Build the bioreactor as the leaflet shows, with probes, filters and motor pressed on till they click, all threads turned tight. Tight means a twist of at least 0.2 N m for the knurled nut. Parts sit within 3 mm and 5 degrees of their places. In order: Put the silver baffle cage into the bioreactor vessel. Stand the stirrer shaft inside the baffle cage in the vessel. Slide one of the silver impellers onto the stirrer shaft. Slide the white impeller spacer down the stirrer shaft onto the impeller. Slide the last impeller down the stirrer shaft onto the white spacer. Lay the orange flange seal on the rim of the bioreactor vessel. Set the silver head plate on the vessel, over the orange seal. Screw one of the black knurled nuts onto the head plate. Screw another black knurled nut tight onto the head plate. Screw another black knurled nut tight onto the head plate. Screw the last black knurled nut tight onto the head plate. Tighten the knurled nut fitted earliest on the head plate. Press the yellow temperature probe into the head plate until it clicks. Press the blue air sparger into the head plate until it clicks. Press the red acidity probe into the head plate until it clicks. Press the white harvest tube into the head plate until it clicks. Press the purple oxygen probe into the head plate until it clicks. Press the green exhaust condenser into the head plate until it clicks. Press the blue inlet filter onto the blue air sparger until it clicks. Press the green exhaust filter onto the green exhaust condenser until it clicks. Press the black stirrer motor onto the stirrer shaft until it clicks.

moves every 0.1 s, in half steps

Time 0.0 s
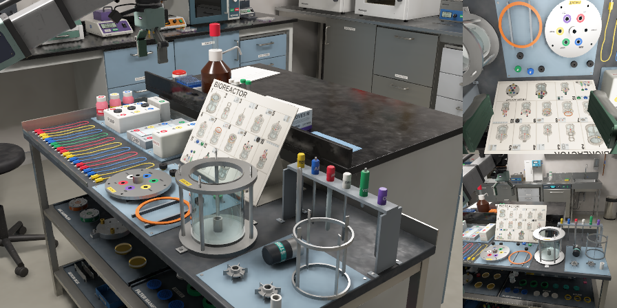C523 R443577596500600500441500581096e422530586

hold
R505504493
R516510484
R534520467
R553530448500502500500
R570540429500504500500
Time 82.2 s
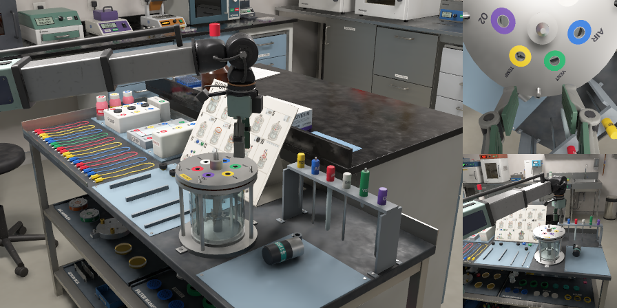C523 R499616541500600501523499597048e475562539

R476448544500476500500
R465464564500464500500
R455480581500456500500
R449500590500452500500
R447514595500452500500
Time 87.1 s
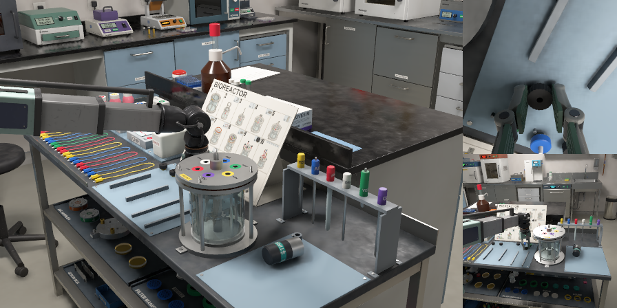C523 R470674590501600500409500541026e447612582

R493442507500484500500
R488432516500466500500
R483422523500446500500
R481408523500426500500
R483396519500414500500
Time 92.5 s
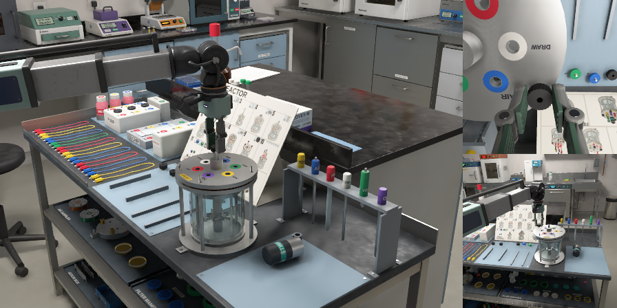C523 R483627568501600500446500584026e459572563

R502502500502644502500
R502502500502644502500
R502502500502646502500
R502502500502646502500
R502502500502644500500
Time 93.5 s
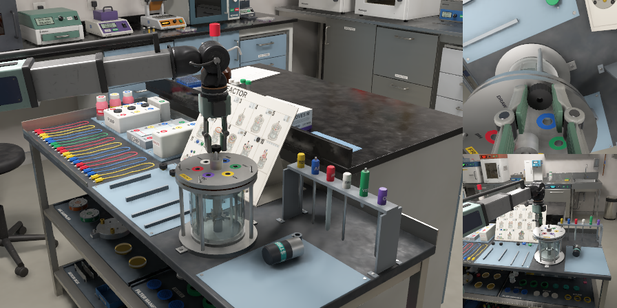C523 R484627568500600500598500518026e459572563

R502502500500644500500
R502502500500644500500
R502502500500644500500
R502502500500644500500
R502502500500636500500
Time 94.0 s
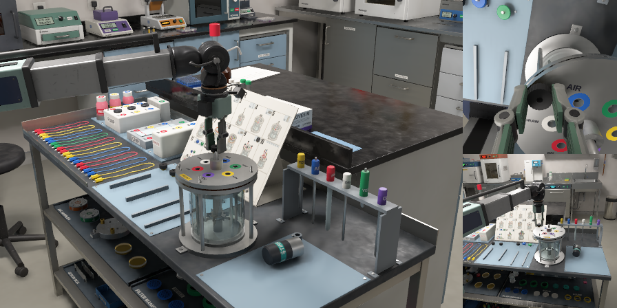C523 R484627568500600500569500428026e459572563

R502502500500600500500
R502502500500558500500
hold
hold
hold
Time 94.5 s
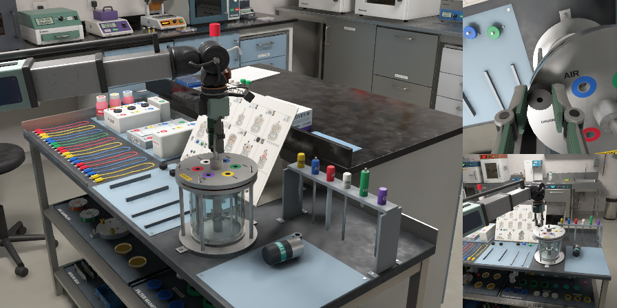C523 R484627568500600500541500409026e459572563

hold
R502502500500452500510
R502502500500406500500
R502502500500366500500
R500500500500352500500
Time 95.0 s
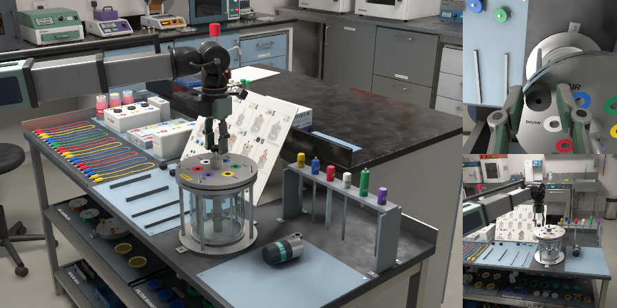C523 R484627568500600500578500438036e459572563

R498500500500348500500
R500500500500348500500
R500500500500348500500
R500500500500346500500
R500500500500346500500
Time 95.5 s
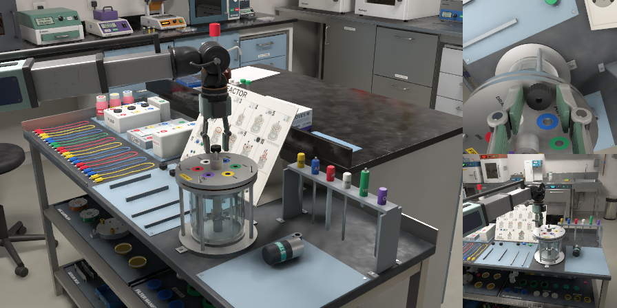C523 R484627568500600500597500526036e459572563

R500500500502346500500
R500500500502348500500
R500500500502348500500
R500500500500348498500
R500500500500346498500
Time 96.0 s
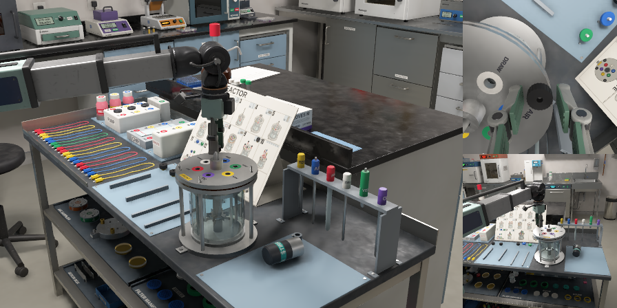C523 R484627568500600501516499599036e460572563

R500500500500346498500
R500500500500346500500
R500500500500348500500
R500500500500348500500
R500500500500348498500
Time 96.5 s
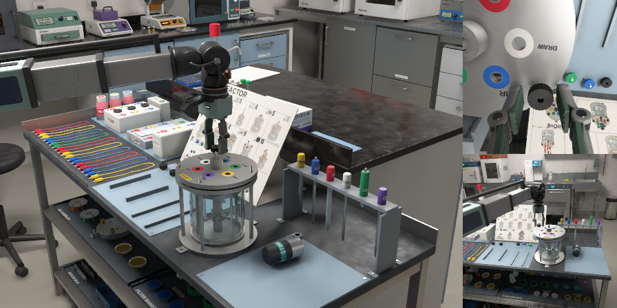C523 R484627568500600501422499563036e460572563

R500500500500346498500
R500500500500346498500
R500500500500346500500
R500500500500348500500
R500500500500348500500
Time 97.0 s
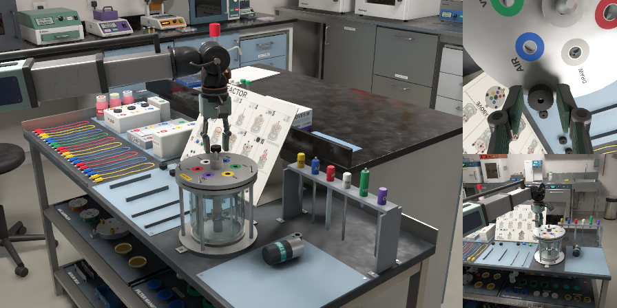C523 R484627568500600500403500474036e459572563

R500500500500348500500
R500500500500346498500
R500500500500346498500
R500500500500362500464
R500500500500440500500
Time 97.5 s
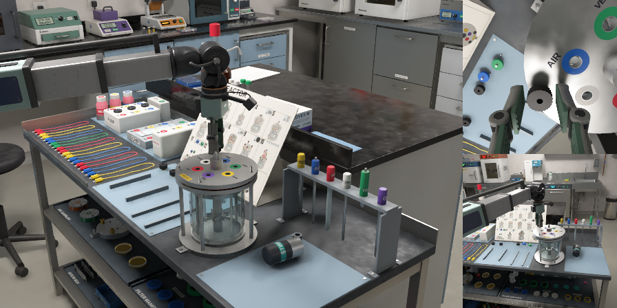C523 R484627568500600500481500402027e459572563

R500500500500530500500
R500500500500604500500
R500500500500638500500
R500500500500650500500
R500500500500652500500
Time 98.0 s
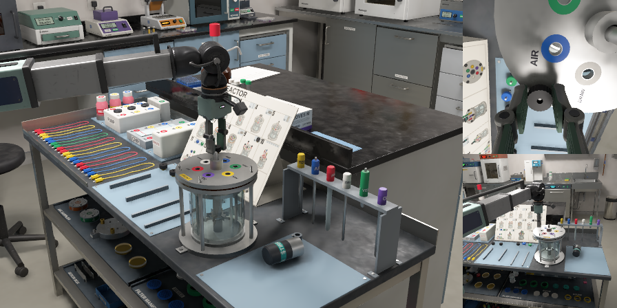C523 R484627568500600500423500437026e459572563

R500500500500654500500
R500500500500654500500
R500500502500654500500
R502500502500652500500
R502500502502652500500
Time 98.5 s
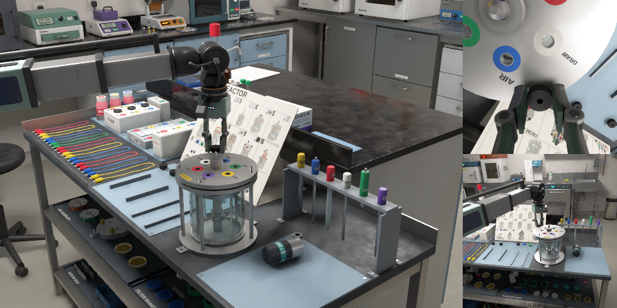C523 R483627568500600500407500535026e459572563

R502500502502652500500
R502500502502654500500
R502500502500654502500
R502500502500654500500
R502500500502652500500
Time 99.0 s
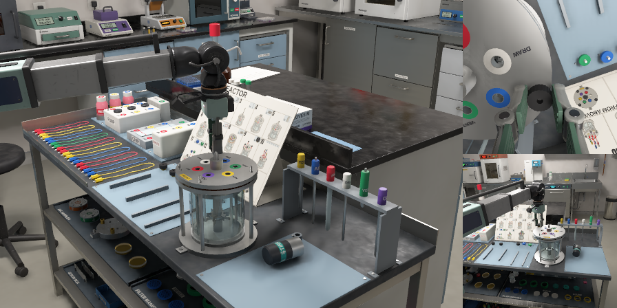C523 R483627568500600500484500599026e459572563

R502500500502652500500
R504500499502654500500
R504500499502654500500
R504500499500654500500
R502500500500654500500
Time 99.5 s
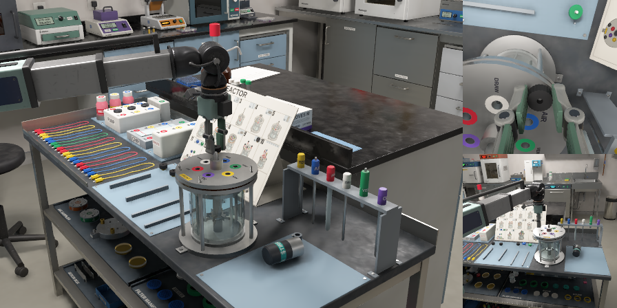C523 R483627568500600500577500563026e459572563

R502500498500652500500
R502500498500652500500
R502500498500652500500
R502500498500654500500
R502500498500654500500
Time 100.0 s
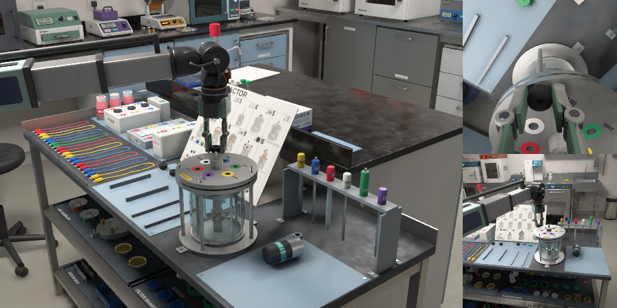C523 R484627568500600500594500465026e459572563

R502500498500654500500
R500500498500646500500
R500500498500608500500
hold
hold
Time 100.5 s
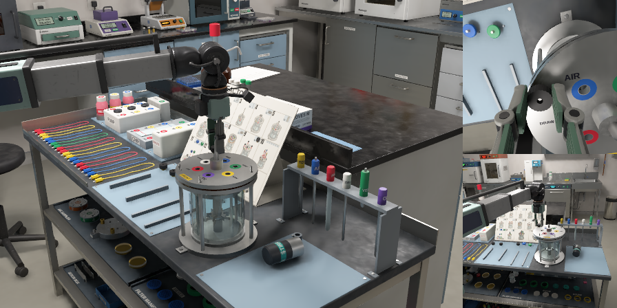C523 R484627568500600500543500410026e459572563

hold
hold
hold
R500500498500454500510
R500500498500408500500
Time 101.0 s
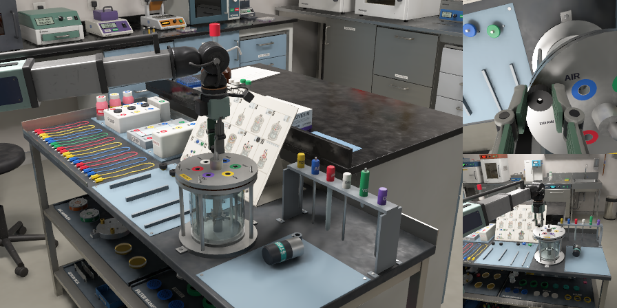C523 R484627568500600500544500410026e459572563

R500500498500368500500
R500500500500352500500
R500500502500348500500
R500500502500346500500
R500500500500346500500
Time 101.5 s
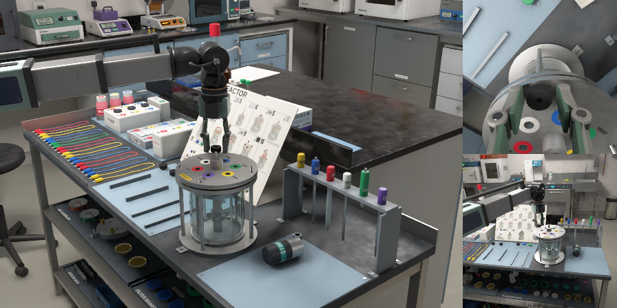C523 R484627568500600500600500495036e459572563

R500500500500346500500
R500500500500348500500
R500500500500348500500
R500500500500348500500
R500500500500346500500
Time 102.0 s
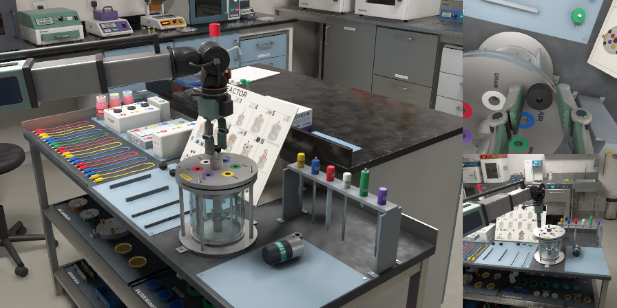C523 R484627568500600500563500578036e459572563

R500500500500346500500
R500500500500346500500
R500500500500348500500
R500500500500348500500
R500500500500348498500
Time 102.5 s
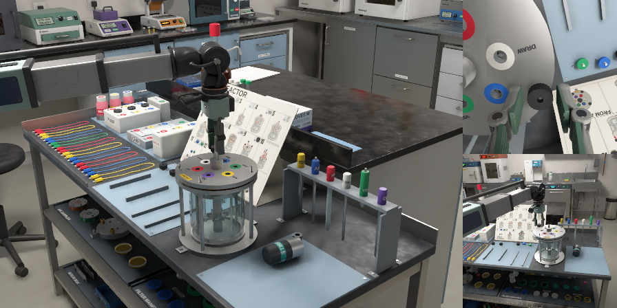C523 R484627568500600500464500593036e459572563

R500500500500346498500
R500500500500346498500
R500500500500346500500
R500500500500348500500
R500500500500348500500
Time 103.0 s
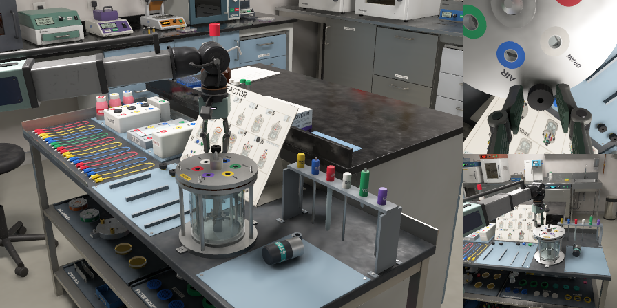C523 R484627568500600500401500515036e459572563

R500500500500348500500
R500500500500348500500
R500500500500346500500
R500500500500346498500
R500500500500346498500
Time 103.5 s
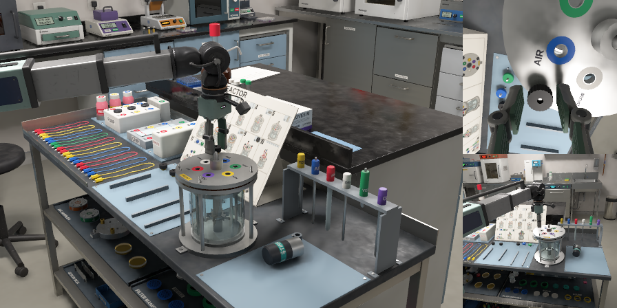C523 R484627568500600500446500416036e459572563

R500500500500362500464
R500500500500440500500
R500500500500530500500
R500500500500604500500
R500500500500638500500
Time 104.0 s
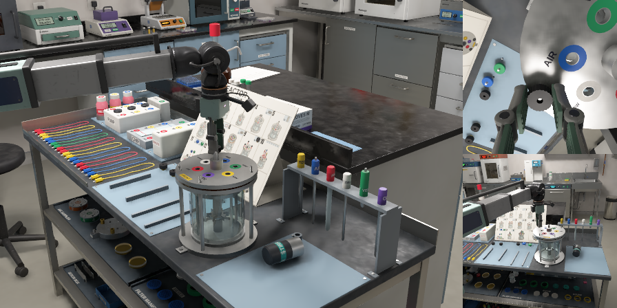C523 R484627568500600500463500407026e459572563

R500500500500650500500
R500500500500652500500
R500500500500654500500
R500500500500654500500
R500500500500654500500
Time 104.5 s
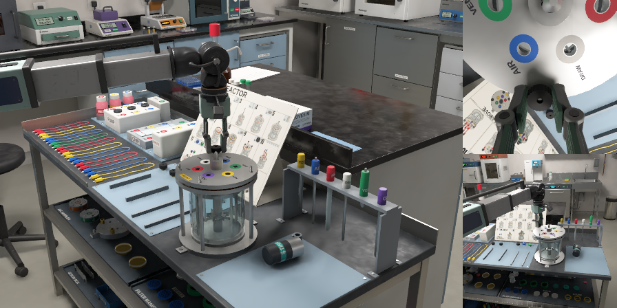C523 R484627568500600500400500495026e459572563

R502500500500652500500
R502500500500652500500
R502500500502652500500
R502500502502654500500
R502500502502654500500
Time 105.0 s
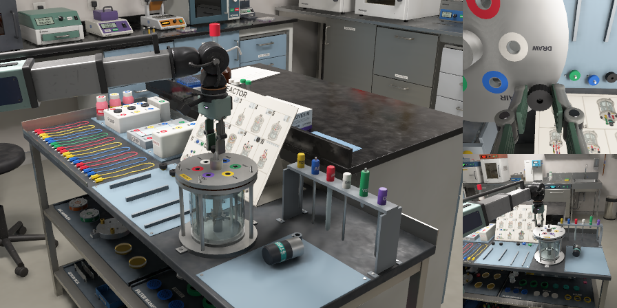C523 R483627568500600500436500577026e459572563

R502500500502654502500
R502500500502654502500
R502500500502654502500
R502500500502652500500
R502500500500652500500
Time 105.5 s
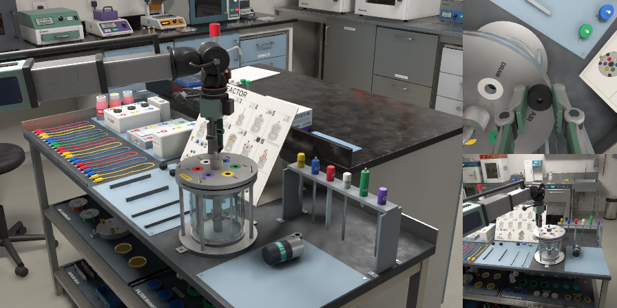C523 R483628568500600500545500589026e459572563

R502500500500652500500
R502500500500654500500
R502500500500654500500
R502500498500654500500
R502500498500654500500
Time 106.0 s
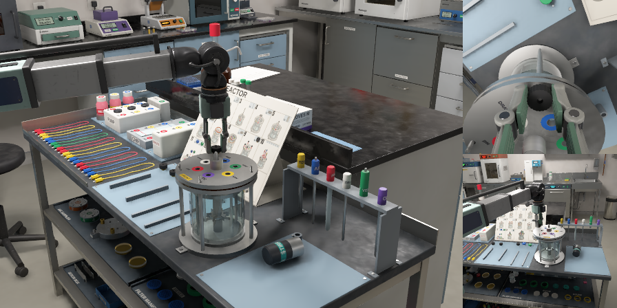C523 R483628568500600500600500506026e459572563

R502500498500654500500
R502500498500654502500
R502500498500652502500
R502500498500644502500
R500500498500606502500
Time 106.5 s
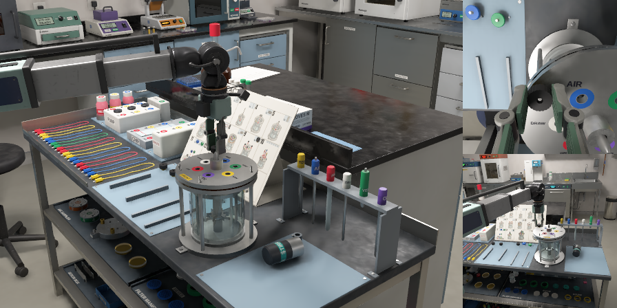C523 R484628568500600500564500423026e459572563

R500500498500562500500
hold
hold
hold
hold
R500500500500454500510
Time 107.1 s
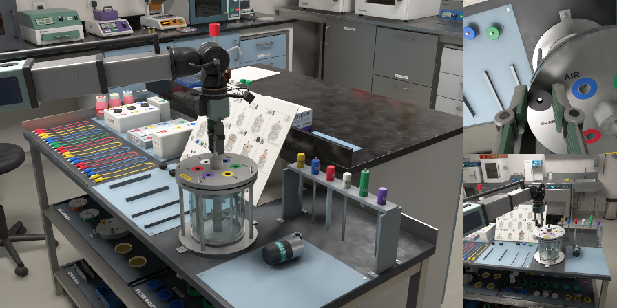C523 R484628568500600500541500409026e459572563

R500500500502406500500
R500500498502366500500
R500500500500352500500
R500500500500348500500
R500500500500348500500
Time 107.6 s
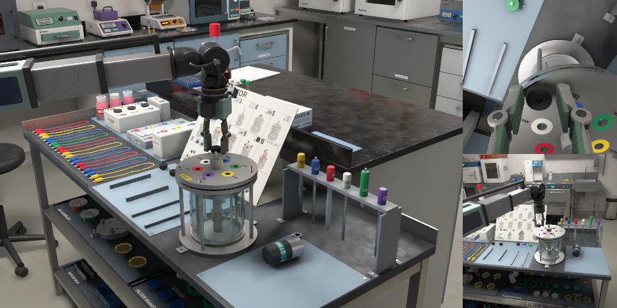C523 R484628568500600500594500465036e459572563

R500500500500348500500
R500500500500348500500
R500500500500348498500
R500500500500346498500
R500500500500346500500
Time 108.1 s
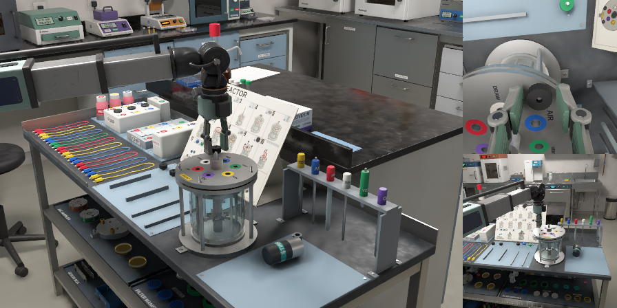C523 R484628568500600500578500563036e459572563

R500500500500346500500
R500500500500348500500
R500500500500348500500
R500500500500348500500
R500500500500346500500
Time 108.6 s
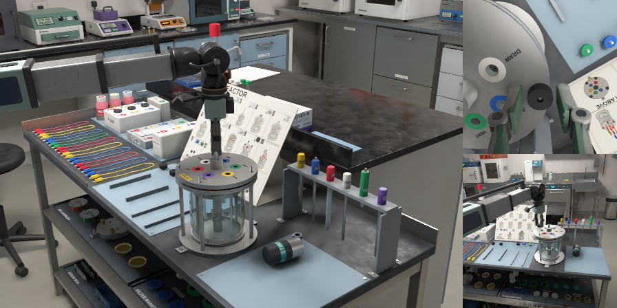C523 R484628568500600500495500600036e459572563

R500500500500346500500
R500500500500346498500
R500500500500348498500
R500500500500348500500
R500500500500348500500
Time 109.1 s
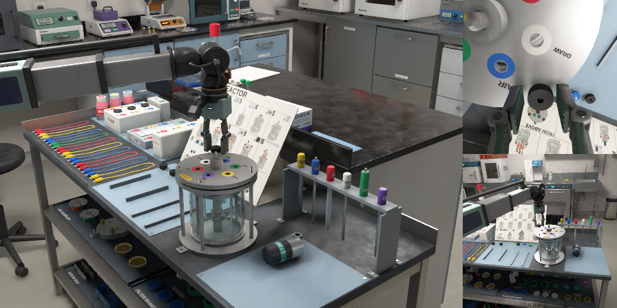C523 R484628568500600500407500536036e459572563

R500500500500346500500
R500500500500346500500
R500500500500346500500
R500500500500348500500
R500500500502348500500
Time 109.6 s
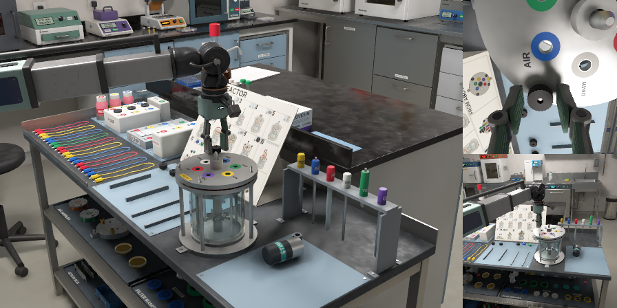C523 R484628568500600500416500445036e459572563

R500500500502348500500
R500500500502362498464
R500500500500440498500
R500500500500530500500
R500500500500604500500
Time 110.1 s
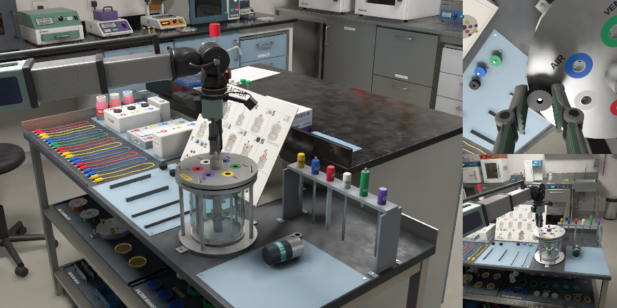C523 R484628568500600501478501402025e459572563

R500500500500638502500
R500500500500648500500
R500500500500652502500
R500500500500652502500
R500500500500654502500
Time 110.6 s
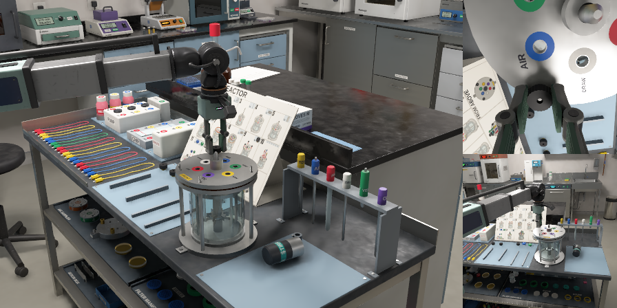C523 R484628568500600501407501464025e459573562

R500500500500654502500
R502500500500654502500
R502500500500654502500
R502500500500652502500
R502500500500652502500
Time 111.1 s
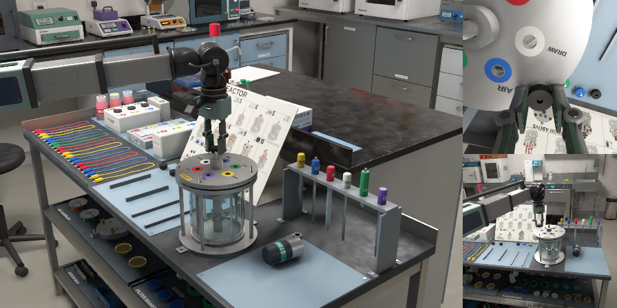C523 R483628568500600500422500563024e459573563

R502500500500652502500
R502500500500654502500
R502500500500654502500
R502500500500654500500
R502500500500654500500
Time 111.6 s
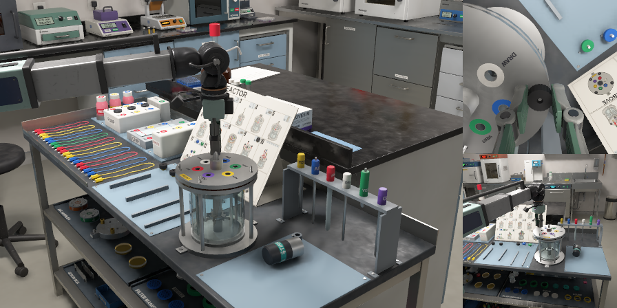C523 R483628568500600500515500599024e459573563

R502500500500654500500
R502500500500654500500
R502500500500652500500
R502500500500652500500
R502500500500652502500
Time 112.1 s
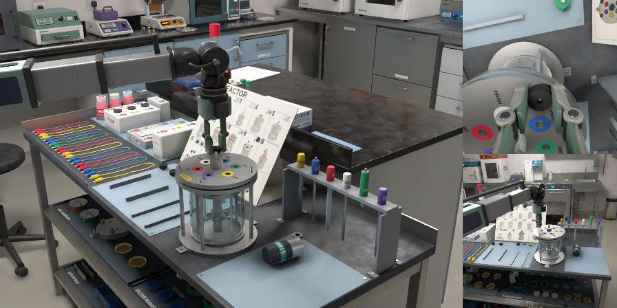C523 R483628568500600500593500536024e459573563

R502500498500654502500
R502500498500654502500
R502500498500654502500
R502500498500654502500
R502500500500646502500
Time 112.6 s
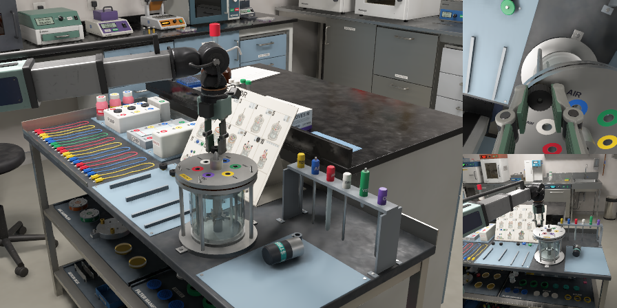C523 R484628568500600500578500437024e459573563

R500500500502606502500
R500500500502560500500
R500500500502524500500
hold
hold
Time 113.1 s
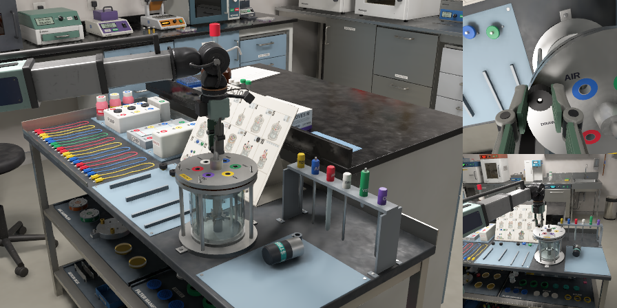C523 R484628568500600500541500409024e459573563

hold
R500500498502500500516
hold
hold
R500500500
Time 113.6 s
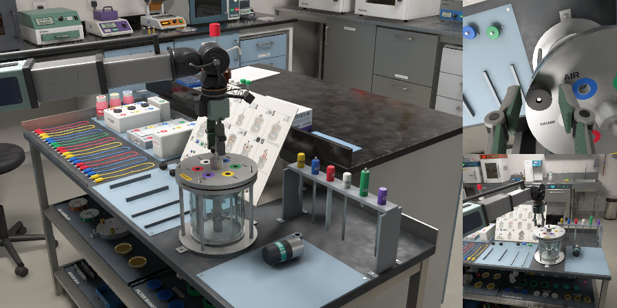C523 R484628568500600501541501409040e459573563

hold
hold
R500484500
R500466500
R499450504500494500500
R496444513500486500500
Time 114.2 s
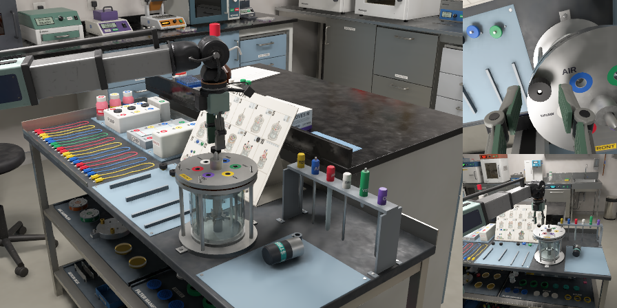C523 R484623568500600501542501409040e459569563

R492450529498466500500
R487460546498444500500
R481478565500424500500
R477498578500410500500
R476520584500404500500
